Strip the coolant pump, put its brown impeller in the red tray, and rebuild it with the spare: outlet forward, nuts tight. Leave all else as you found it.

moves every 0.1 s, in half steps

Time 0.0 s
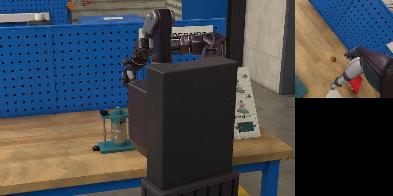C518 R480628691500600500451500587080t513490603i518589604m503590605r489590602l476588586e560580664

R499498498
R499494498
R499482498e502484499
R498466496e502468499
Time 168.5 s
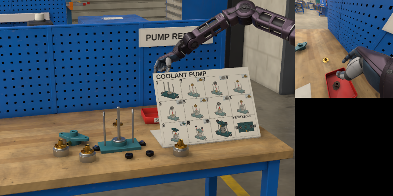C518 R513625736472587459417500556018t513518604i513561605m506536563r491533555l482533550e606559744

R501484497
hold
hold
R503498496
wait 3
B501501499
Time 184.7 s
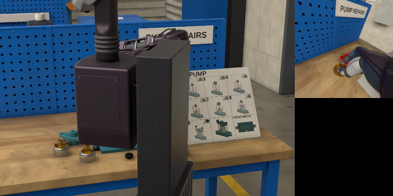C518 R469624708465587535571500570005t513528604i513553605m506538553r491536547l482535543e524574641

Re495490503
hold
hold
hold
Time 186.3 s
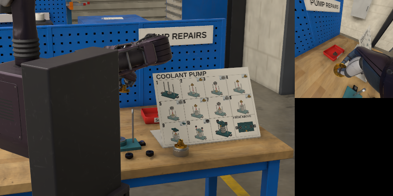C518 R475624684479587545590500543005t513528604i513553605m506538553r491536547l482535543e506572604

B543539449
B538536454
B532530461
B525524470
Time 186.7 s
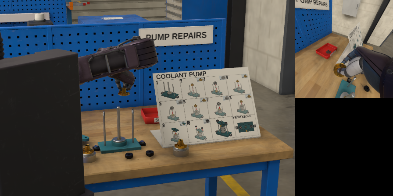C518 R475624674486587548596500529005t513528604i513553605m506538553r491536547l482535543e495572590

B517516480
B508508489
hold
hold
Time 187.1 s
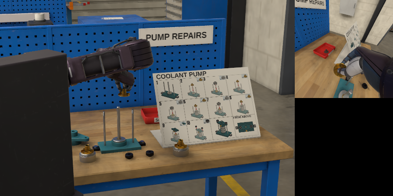C518 R476624672487587548597500526005t513528604i513553605m506538553r491536547l482535543e491572587

hold
hold
hold
hold
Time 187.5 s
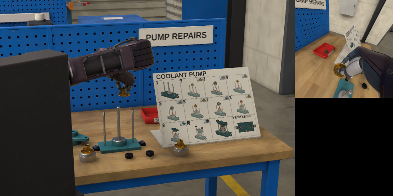C518 R476624672487587548596500526005t513528604i513553605m506538553r491536547l482535543e491572586

hold
R494498489
R491498478e502484490
R485496458e503468480
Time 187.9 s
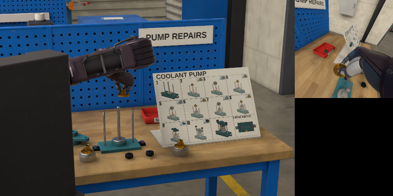C518 R475624670487587548597500526005t513528604i513553605m506538553r491536547l482535543e492571585

R481498442e499458478
R481504442e501466477
R484514452500502500500
R489520470
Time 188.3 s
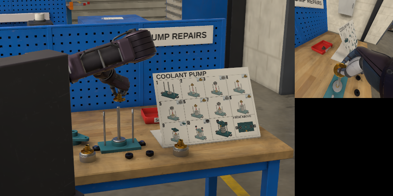C518 R472625659487587549597500526005t513528604i513553605m506538553r491536547l482535543e492564581

R493520488
R496514497
R497506499t500510497
hold
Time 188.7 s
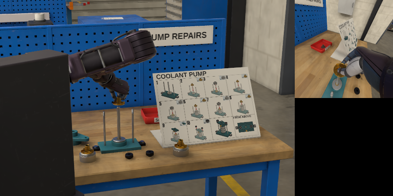C518 R471628657487587548597500525005t513528604i513553605m506538553r491536547l482535543e492565581

R497500499
hold
hold
hold
R496504497501498502500
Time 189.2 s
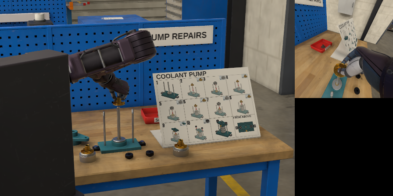C518 R471629657487587548597500525005t513528604i513553605m506538553r491536547l482535543e492565581

R496512497
R497516499
R497514499
R497510499
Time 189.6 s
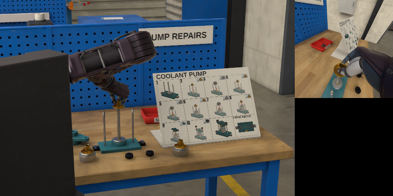C518 R471632657486586549597501526005t513528604i513553605m506538553r491536547l482535543e492566582

hold
hold
hold
hold
R497512499
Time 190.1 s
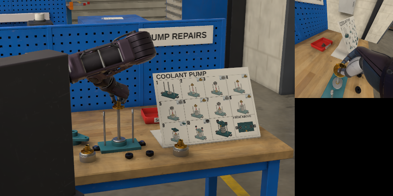C518 R471632657486586549597501526005t513528604i513553605m506538553r491536547l482535543e492566582

R497526499
R497546499
R498562501
R497572499
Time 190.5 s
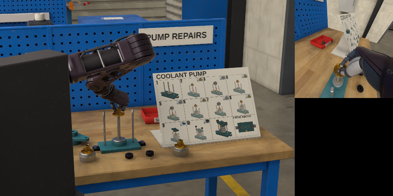C518 R471641657486586549597501526005t513528605i513553605m506538553r491536547l482535543e491569586

R499572498
R499570498
R499568498
R497556499e487532527
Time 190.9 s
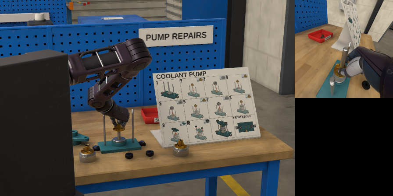C518 R471656657486586549596501526005t513527605i513553605m506538553r491536547l482535543e488574594

R497540499e494532514
R499528498e500526504
R499520498e501522502
R499512498e502512499
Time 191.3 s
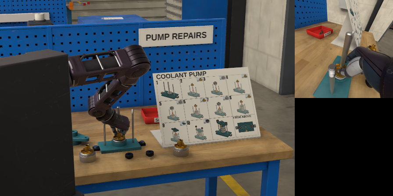C518 R471663657486586549597501526005t513527605i513553605m506538553r491536547l482535543e487580595

Re500506500
Rt502510497
R497500499
hold
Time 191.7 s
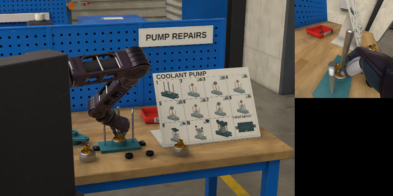C518 R471664657486586549597501526005t513527605i513553605m506538553r491536547l482535543e487581595

hold
Rt501508498i501492498
Rt500503499i500497499
Rt500499500i500501500
Rt500497500i500503500
Rt500495500i500505500
hold
Rt500496500i500501500m500499503r500499502l500499501
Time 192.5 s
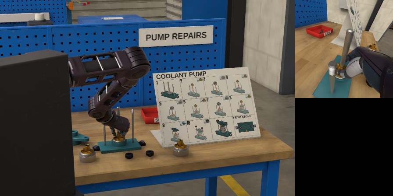C518 R471664657486586548597501526012t513523605i513558605m506538553r491536547l482535543e487581595

Rt500498500m500499506r500498505l501498504
R499496498t500496500i500503500m500498506r500500504l500499503
R501488493m499500505r500500502l501498503
R501476486m499500504r500500502l500499504
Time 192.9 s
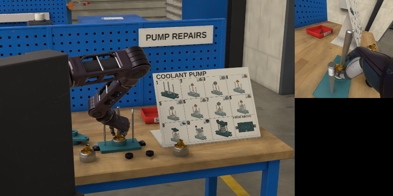C518 R471664657486586548597501526016t513519605i513560605m506536559r491535551l482533546e488580595

R507454474
R510436463
R511424456m500501501r500500502
R509426457l501500501
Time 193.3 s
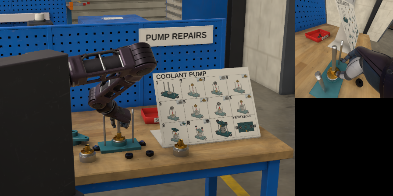C518 R473652650486586548597501526018t513518605i513561605m505536562r491534553l482533549e493574583

R508442468r500500502
R505462479
R502482490
hold
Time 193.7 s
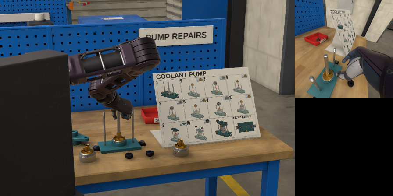C518 R474643645486586548597501526019t513518605i513561605m505537562r491534555l482532550e495570575

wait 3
Ri500501500m500500501
Rt499494501i501508501m500500510
Rt499484501i501518501m499511529
Rt500476499i503520500m498537540
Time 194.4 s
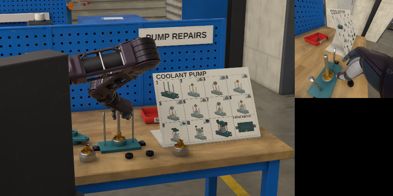C518 R474643645486586549597501526024t513515605i513566606m505536568r491534555l482532550e495570575

Rt500478498i505519498m500549531
Ri506511497m501542513
Ri504506498m502522501
hold
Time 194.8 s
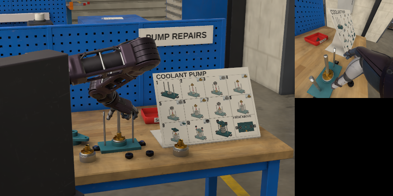C518 R474643645486586549597501526080t512490603i520588604m505587605r491534555l482532550e495570575

Ri500501500
hold
hold
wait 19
R496490500500496500500
